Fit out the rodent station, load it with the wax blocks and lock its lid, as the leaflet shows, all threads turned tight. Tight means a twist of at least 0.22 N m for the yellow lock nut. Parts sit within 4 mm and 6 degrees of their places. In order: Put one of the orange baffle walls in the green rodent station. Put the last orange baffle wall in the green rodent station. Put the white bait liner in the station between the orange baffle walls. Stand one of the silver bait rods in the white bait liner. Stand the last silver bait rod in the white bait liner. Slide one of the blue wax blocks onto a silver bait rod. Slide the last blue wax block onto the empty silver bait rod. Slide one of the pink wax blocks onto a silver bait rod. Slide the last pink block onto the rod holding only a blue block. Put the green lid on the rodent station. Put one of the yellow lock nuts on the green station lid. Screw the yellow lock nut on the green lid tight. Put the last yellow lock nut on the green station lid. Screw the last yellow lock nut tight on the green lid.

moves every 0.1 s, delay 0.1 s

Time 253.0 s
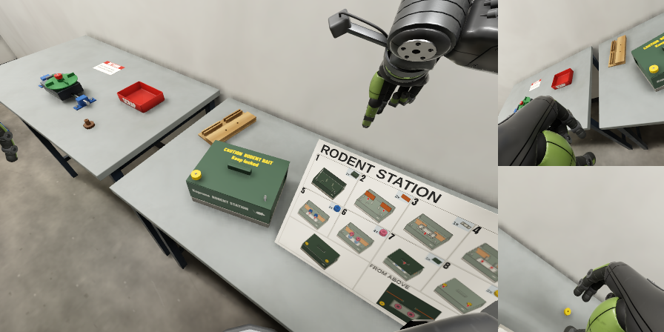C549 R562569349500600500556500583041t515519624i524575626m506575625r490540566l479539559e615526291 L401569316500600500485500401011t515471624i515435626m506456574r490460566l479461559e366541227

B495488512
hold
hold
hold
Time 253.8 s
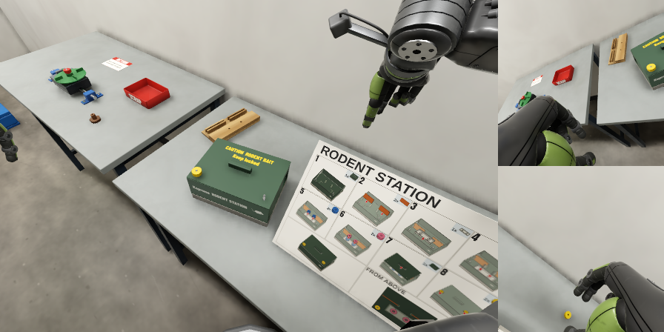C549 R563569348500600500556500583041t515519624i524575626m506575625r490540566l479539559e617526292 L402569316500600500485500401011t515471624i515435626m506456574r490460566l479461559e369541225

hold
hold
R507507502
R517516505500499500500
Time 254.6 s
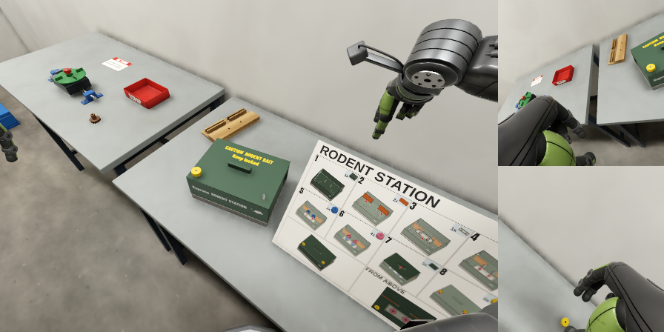C549 R574582353500600499546501589041t515519624i524575626m506575625r490540566l479539559e623534286 L402569316500600500485500401011t515471624i515435626m506456574r490460566l479461559e368541225

R534544511501479500500
R533545510501478500500
R532546509501478500500
R532548506501478500500
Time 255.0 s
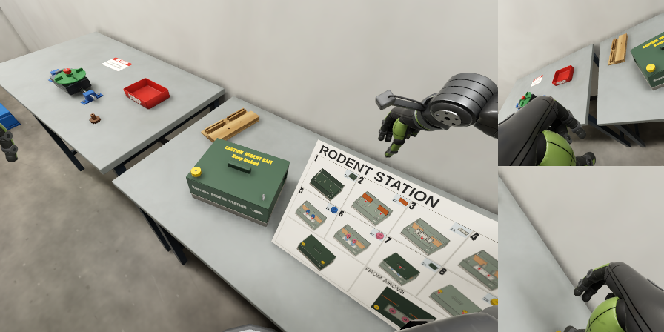C549 R588602359500600499517501599041t515519624i524575626m506575625r490540566l479539559e630544274 L401569316500600500485500401011t515471624i515435626m506456574r490460566l479461559e368541225

R530548503501479500500 L500499499
R528549498501480500500
R524548494501481500500
R520546490501483500500
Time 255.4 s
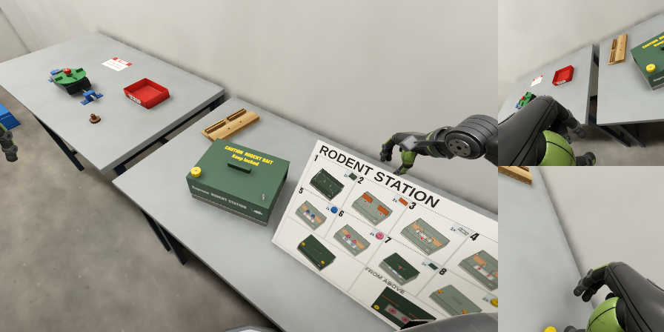C549 R600623359500600499486501599041t515519624i524575626m506575625r490540566l479539559e631548269 L401569316500600500485500401011t515471624i515435626m506456574r490460566l479461559e368541225

R513536490501488500500
R508525492501494500500
R503512496501497500500
hold
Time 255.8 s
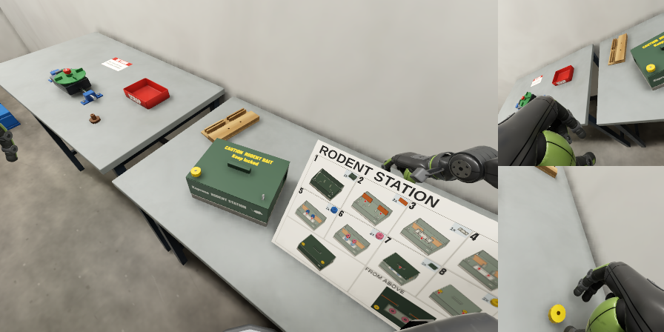C549 R605638356500600500472500596041t515519624i524575626m506575625r490540566l479539559e631549271 L401569316500600500485500401011t515471624i515435626m506456574r490460566l479461559e368541225

hold
hold
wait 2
R499498499
R498498499
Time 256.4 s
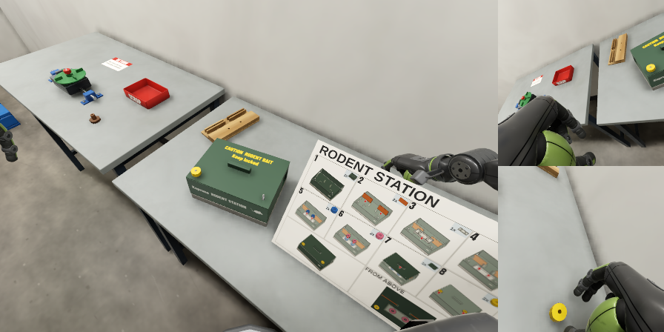C549 R605638356500600500471500596041t515519624i524575626m506575625r490540566l479539559e630549271 L401569316500600500485500401011t515471624i515435626m506456574r490460566l479461559e368541225

hold
hold
hold
R496504498
R492510498
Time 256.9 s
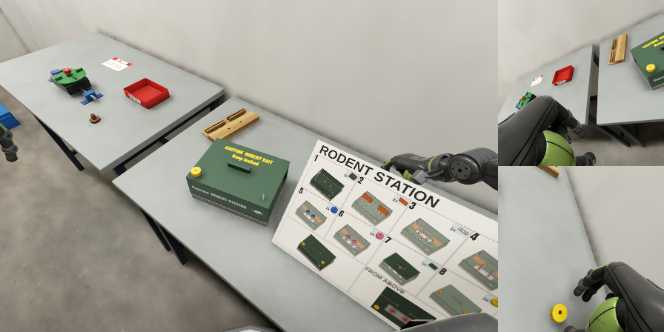C549 R605638356500600500471500596041t515519624i524575626m506575625r490540566l479539559e631549271 L401569316500600500485500401011t515471624i515435626m506456574r490460566l479461559e368541225

R493517498
R497521499
R500520499
R501514499500500499500e496507507
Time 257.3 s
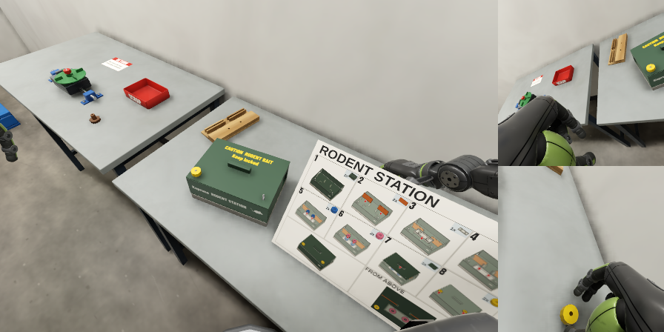C549 R602645356499600500471500596041t515519624i524575626m506575625r490540566l479539559e629550275 L401569316500600500485500401011t515471624i515435626m506456574r490460566l479461559e368541225

R500506499
R500502498
hold
hold
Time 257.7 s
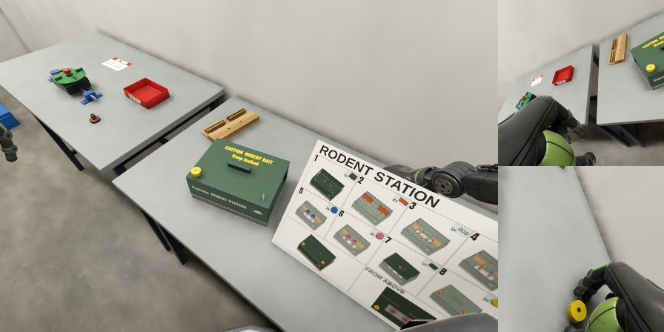C549 R602649355500600500471500596041t515519624i524575626m506575625r490540566l479539559e628552277 L401569316500600500485500401011t515471624i515435626m506456574r490460566l479461559e368541225

hold
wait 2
R501499499
hold
hold
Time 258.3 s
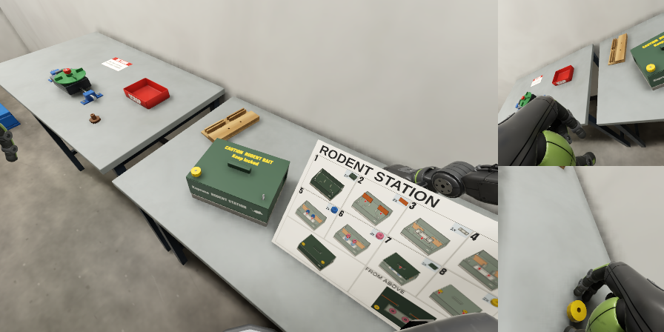C549 R603649355500600500471500596041t515519624i524575626m506575625r490540566l479539559e628552277 L401569316500600500485500401011t515471624i515435626m506456574r490460566l479461559e368541225

hold
Rt500506500i500494500m500495500
hold
Ri500494500m500495500
Rt500504500i500494500m500494500
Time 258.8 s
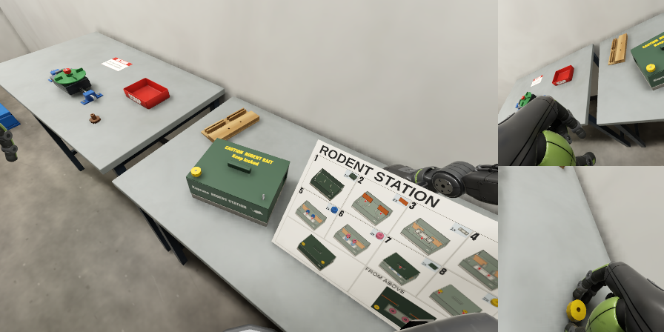C549 R603649355500600500471500596032t515523624i524570626m506571625r490540566l479539559e628552277 L401569316500600500485500401011t515471624i515435626m506456574r490460566l479461559e368541225

Rt500504500i500494500m500495500
Rt500504500i500494500m500494500
Rt500505500i500494500m500494500
Rt499500500i500499500m500494500
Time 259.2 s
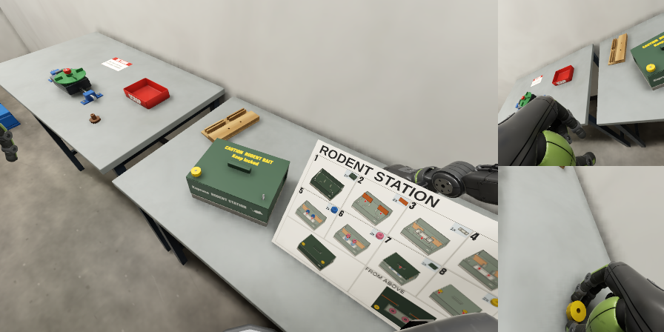C549 R603649355500600500471500596023t515526625i524564626m506564626r490540566l479539559e628552277 L401569316500600500485500401011t515471624i515435626m506456574r490460566l479461559e368541225

Rt500502499i499497499m500499499
Rt501509498i499495498m500497498r500500499
Rt501516496i499492498m500495497r500500497l501500497
Rt502518496i499492498m499494498
Rm499493498r500500497
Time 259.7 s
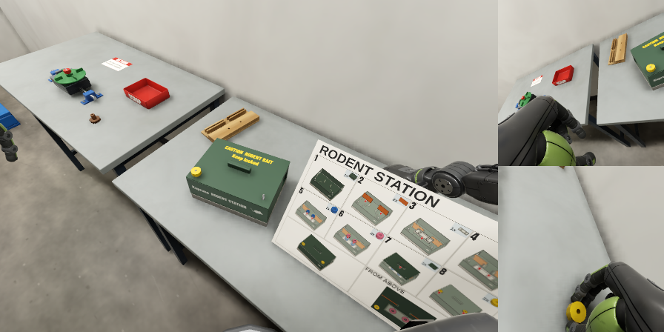C549 R603649355500600500471500596020t515526624i524562626m507562625r490540565l479539559e628552277 L401569316500600500485500401011t515471624i515435626m506456574r490460566l479461559e368541225

Ri498491497m499493497r500500497l501500498
R500497500t502516495m500493497l500500498
R500493499i498490497r500500497l500500498
R498487501t502517495r500500497l500500498
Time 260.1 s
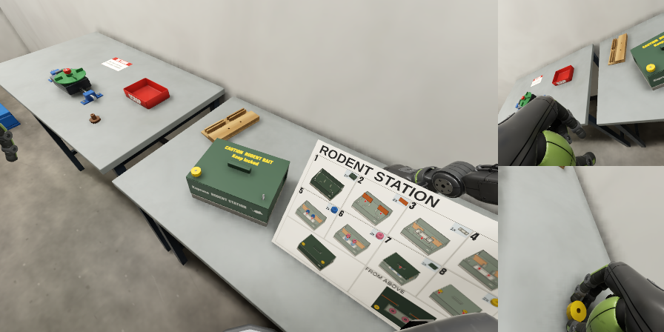C549 R603649355500600500471500596019t515528624i524562626m506561625r490540561l479539555e628552277 L401569316500600500485500401011t515471624i515435626m506456574r490460566l479461559e368541225

R494481504l500501498
R486474510500498500500t502518495r500501497l500501498
R476467517500495500500
R468463522500492501500
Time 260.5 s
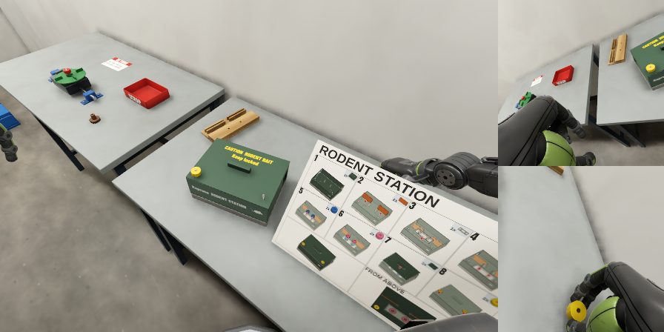C549 R600642358500600500470500595019t515528624i525562626m506561625r490540558l479540553e629550276 L401569316500600500485500401011t515471624i515435626m506456574r490460566l479461559e368541225

R463463523500490501500r499501499l500501499
R459465521500489500500
R456467519500488500500
R454469516500488500500i498489496r500502499l500501499
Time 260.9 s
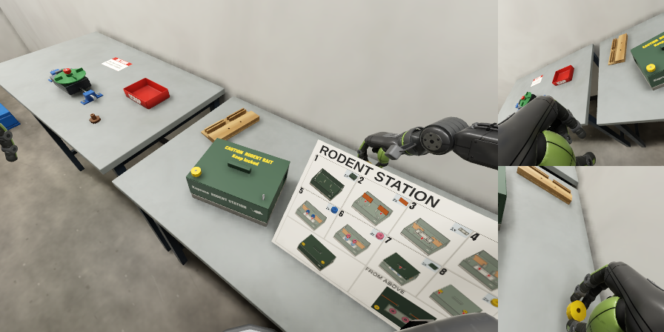C549 R585627367500600500457500590019t515528624i525562626m506561625r490542557l478541551e626549282 L401569316500600500485500401011t515471624i515435626m506456574r490460566l479461559e368541225

R452471512500488500500e484490526 Le500500499
R450473508500487500500
R449474504500487500500
R448477500500487500500
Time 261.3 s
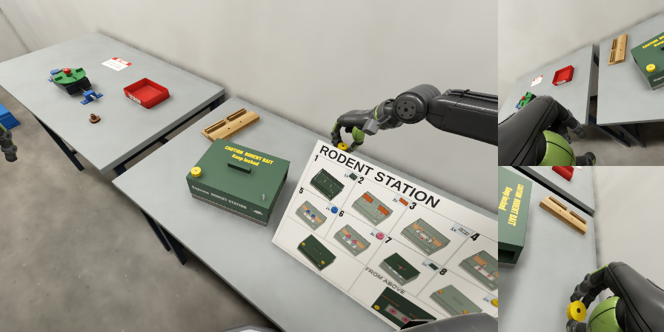C549 R565615373500600500441500581019t515528624i525562626m506561625r490543556l478542551e620545293 L401569316500600500485500401011t515471624i515435626m506456574r490460566l479461559e368541225

R446479496500487501500
R446482490500487501500e481491520
R448485484500487500500e481489518
R450488477501487500500
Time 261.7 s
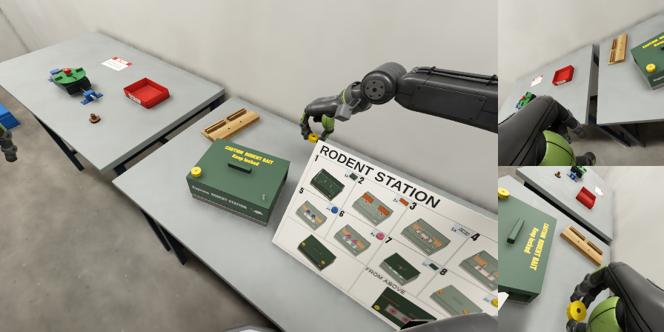C549 R542606372500600499427500568019t515528624i525562626m506561625r490543556l478542551e612542302 L402569316500600500485500401011t515471624i515435626m506456574r490460566l479461559e368541225

R453493469500487500500
R459497462500488501500
R466503456500489501500
R475508452500490500500
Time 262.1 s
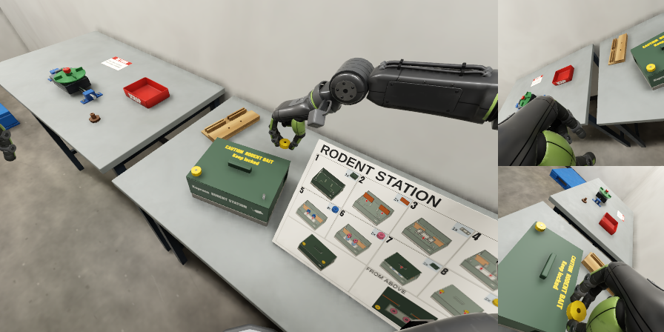C549 R522602359500600500415500553019t515528624i525562626m506561625r490543556l478542551e606539307 L402568316500600500485500401011t515471624i515435626m506456574r490460566l479461559e369541225

R481512451500490500500e499500501
R487513458500492500500
R493512470
R497510482499498500500
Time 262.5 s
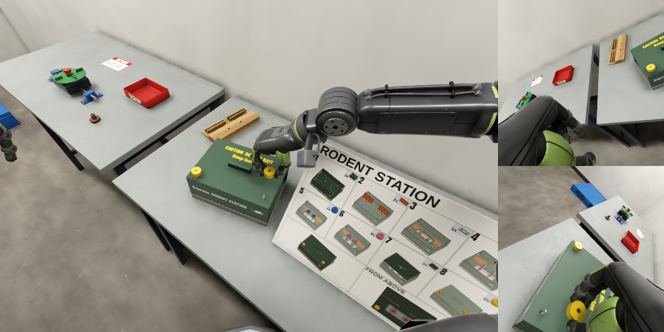C549 R513607340500600500409500540019t515528624i525562626m506561625r490543556l478542551e606540308 L402569316500600500485500401011t515471624i515435626m506456574r490460566l479461559e369541225

R500504492
hold
hold
hold
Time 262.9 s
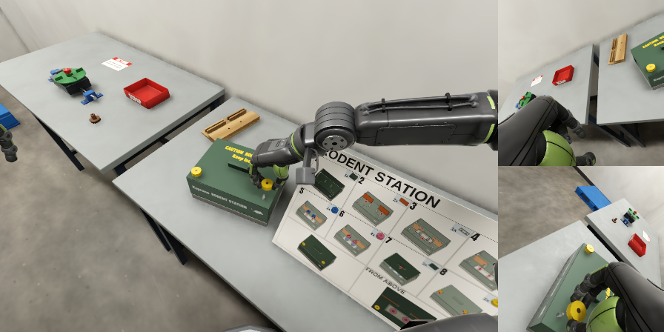C549 R512610335500600499408500539019t515528624i525562626m506561625r490543556l478542551e606541308 L402569316500600500485500401011t515471624i515435626m506456574r490460566l479461559e369541225

hold
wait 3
R500509500
R498519500
R498523499
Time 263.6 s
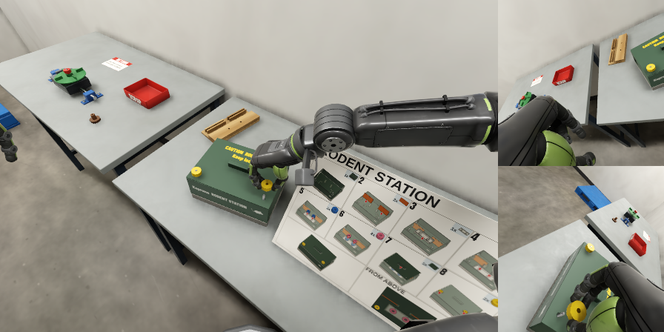C549 R512613336500600499408500539019t515528624i525562626m506561625r490543556l478542551e606542308 L402569316500600500485500401011t515471624i515435626m506456574r490460566l479461559e369541225

R498519499501500501500
R500512500
R500504501
hold
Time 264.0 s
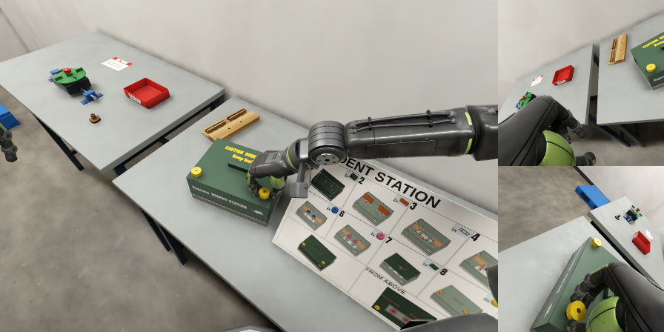C549 R511620336499600500408499539019t515528624i525562626m506561625r490543556l478542551e604546309 L402569316500600500485500401011t515471624i515435626m506456574r490460566l479461559e369541225

R500499501
R501500501
R501501500
hold
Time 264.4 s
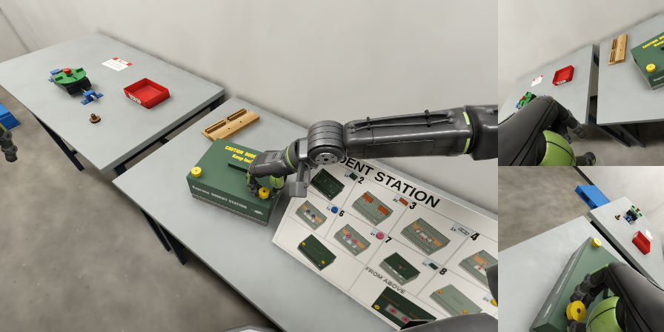C549 R511620336499600500408499539018t515528624i525562625m506561625r490543556l478542551e604547310 L402569316500600500485500401011t515471624i515435626m506456574r490460566l479461559e369541225

R501501499
R501501499
hold
hold
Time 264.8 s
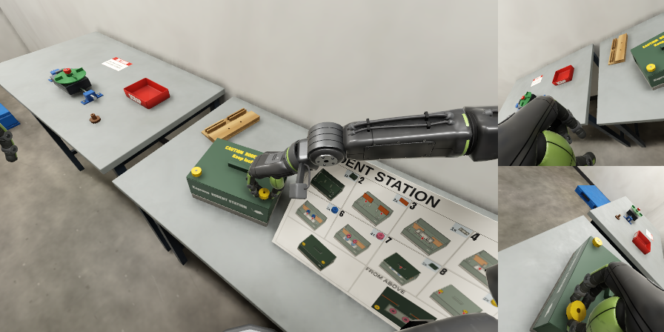C549 R511621336499600500408499539018t515528624i525562626m506561625r490543556l478542551e604547310 L402569316500600500485500401011t515471624i515435626m506456574r490460566l479461559e369541225

hold
R501503500t503515496i497490497m500496499
R501507500t502513497i497491497m500497499
R501506500500502500500t502512497m500498499
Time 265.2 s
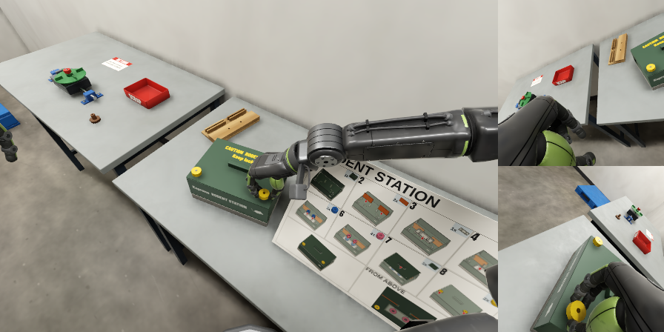C549 R511622336499600500408499539019t516527624i525562626m506561625r490543556l478542551e604547310 L402569316500600500485500401011t515471624i515435626m506456574r490460566l479461559e369541225

R501501500500505500500t501511497i498492497
R502501500500512500500t501511498i498493498m501499500
R502501500500521500500t501512497i498492498
R502501500500532500500t501515496i498490497m500497499e496514502
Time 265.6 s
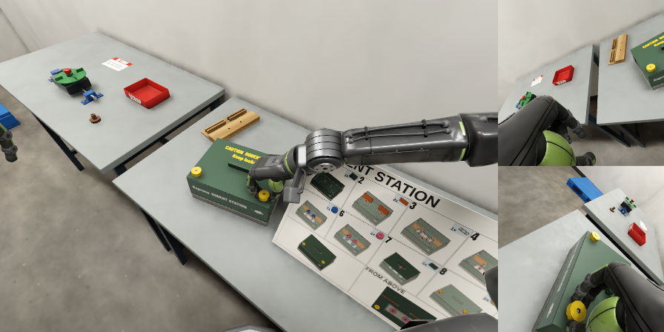C549 R511623336499600500413500550020t515527624i524562626m506561625r490543556l478542551e604549310 L402569316500600500485500401011t515471624i515435626m506456574r490460566l479461559e369541225

R502501500500540500500
R502501500501544500500t502513497i498491497
R502501500501546500500
R502501500501547500500e466517518
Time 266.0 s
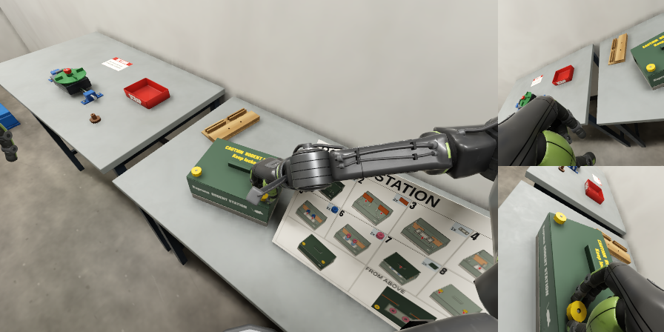C549 R511623336499600500455500589019t514527624i524562626m506561625r490543556l478542551e600556312 L402569316500600500485500401011t515471624i515435626m506456574r490460566l479461559e369541226

R502500499500545500500
R502500499500530500500
hold
hold
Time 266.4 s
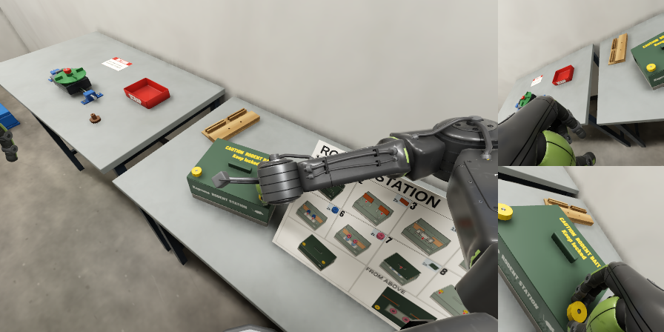C549 R511623336499600500504500600019t514527624i523562625m506561625r490543556l478542551e588563318 L402569316500600500485500401011t515471624i515435626m506456574r490460566l479461559e369541225

hold
Rt503511497i499493498m500498499
Rt501504499i500497499m500499500
Rt500499500i500501500m500501500
Rt500497500i499503500m500503500
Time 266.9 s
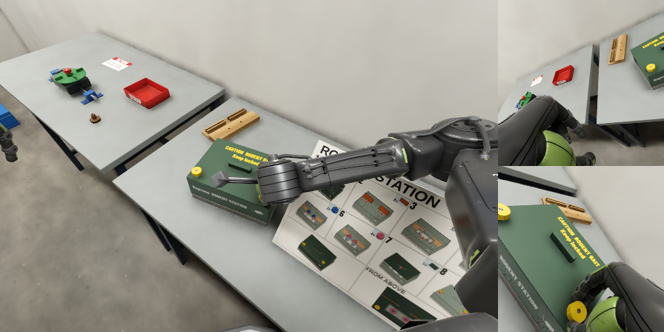C549 R511623336499600500505500600020t514526624i524562625m506561625r490543556l478542551e587563318 L402569316500600500485500401011t515471624i515435626m506456574r490460566l479461559e369541225

Rt500495500i499505500m500505500
Rt500494500i500509500m500510500r500499502l500499501
Rt501497500i500507500m500508500r500498506l501498505
Rt501500500r500498504l500498504
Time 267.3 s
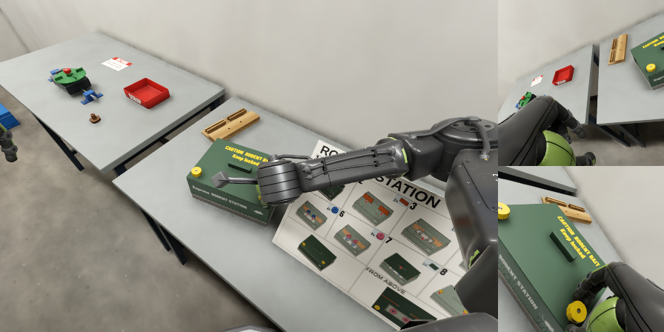C549 R511623336500600500505500600034t514521624i523570626m506569625r490543557l478541551e587563318 L402569316500600500485500401011t515471624i515435626m506456574r490460566l479461559e369541225

Rr500498507l501498506
hold
Rr500499505l501500504
Rr500500502l500500502
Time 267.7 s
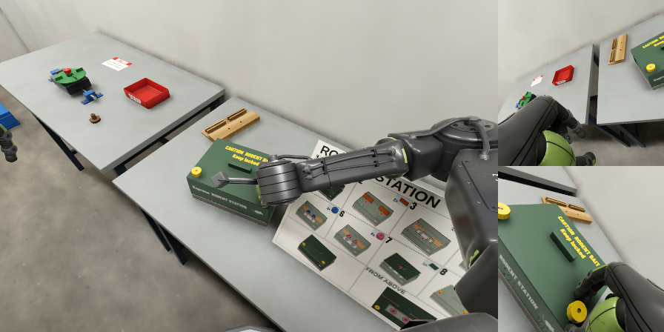C549 R511623336500600500505500600035t515521624i523572626m506572625r490540564l479539558e587563318 L402569316500600500485500401011t515471624i515435626m506456574r490460566l479461559e369541225

hold
hold
Re498494502
Re495483505
Re492474507
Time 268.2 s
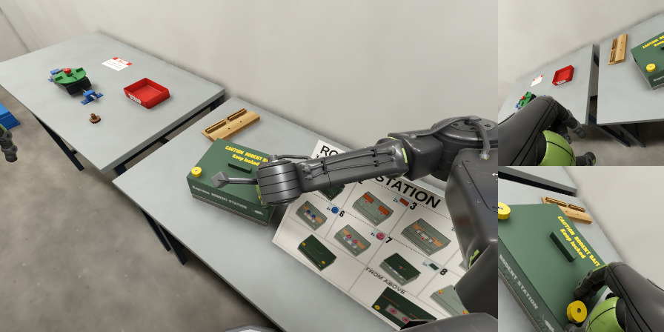C549 R511623336500600500505500600035t515521624i523572626m506572625r490540566l478539559e587562318 L402569316500600500485500401011t515471624i515435626m506456574r490460566l479461559e369541225

R500499500e490469508
Re489469507
R501498499e488469505 Le500500501
Re487471504
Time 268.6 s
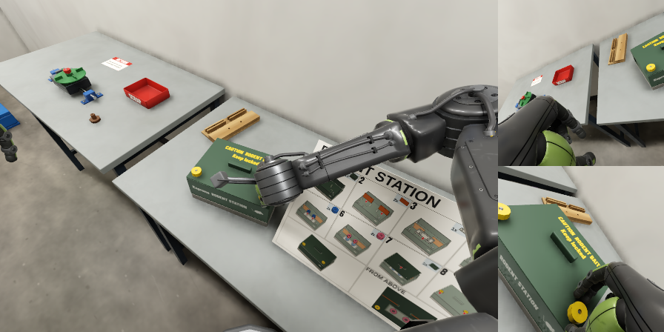C549 R511623336500600500505500600035t515521624i523572626m506572625r490540566l478539559e583550321 L402569316500600500485500401011t515471624i515435626m506456574r490460566l479461559e369541225

Re490481502
hold
R501499499500500500500
hold
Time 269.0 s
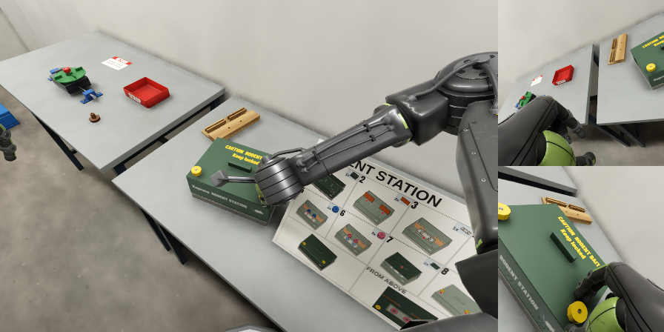C549 R511622335500600500505500600035t515521624i523572626m506572625r490540566l478539559e580541322 L402568316500600500485500401011t515471624i515435626m506456574r490460566l479461559e369541225

hold
R501499499500501500500t500505500i500495500m500496500
R501498499500502501500m500491500
R501498499500504501500t500505500i500495500m500496500
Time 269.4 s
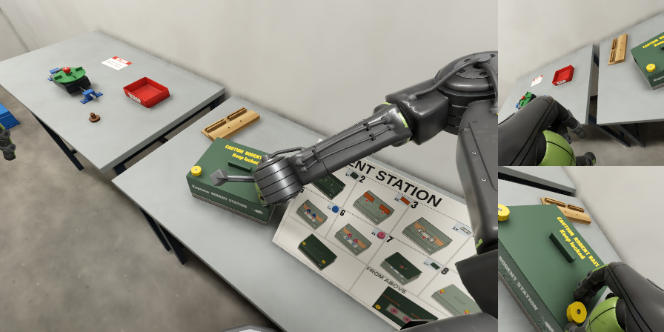C549 R511622336500600500506500600031t515524624i523570626m506570625r490540566l478539559e580541322 L402568316500600500485500401011t515471624i515435626m506456574r490460566l479461559e369541225

R502499499501506500500t501500500i500494500m500495500
R502499499501511500500t501506498i500497499m500498499
R501499500500520500500t503525492i499489496m500489496r500501498l501501498
R501499500500535500500t505543480i498481492m499482491r500500497e471511507
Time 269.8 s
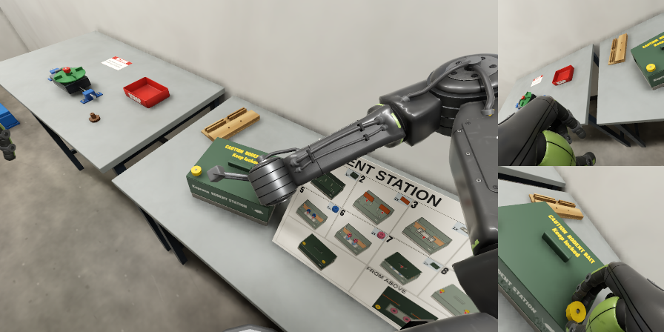C549 R512622336500600500519500598022t515526624i523564625m506563624r490540566l478539559e578542323 L402568316500600500485500401011t515471624i515435626m506456574r490460566l479461559e369541225

R501499501500549501500t508551469i497475488m499478487r500500497l501500497 Le500500501
R501498501500556501500t510549470i496477489m499480488r500500497l500500498
R502498501500553500500t511548472i498475489m500479489r500500497l500500498e466503504
R502498500500534500500t509545475i503475490m501482491r500500497l500500498e476492502 Le500500499
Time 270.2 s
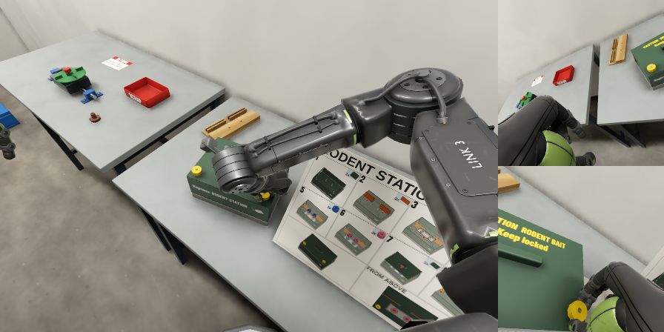C549 R512622336500600500578500563017t514530623i516564624m504560623r490540562l479540556e565548326 L402568316500600500485500401011t515471624i515435626m506456574r490460566l479461559e369541226

R502498501501513500500t506542478i504476491m501484493r500500497l501501498
Rt504537483i502481494m500487494l501501498
Rt503531488i499486496m498489495r500501497l500501498
Rt503521494i498492498m499493497r500500498
